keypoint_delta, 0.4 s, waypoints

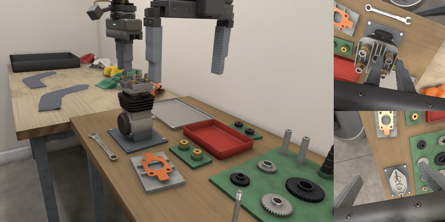R 36 73 356, 0 100 0, 84 0 55, 110. L -111 127 639, 0 100 0, -62 0 78, 26. Base. Camera 339, 1 37 93, 100 -3 0

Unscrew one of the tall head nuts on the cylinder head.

R500500500 L500512499503501502497501498 B500500500
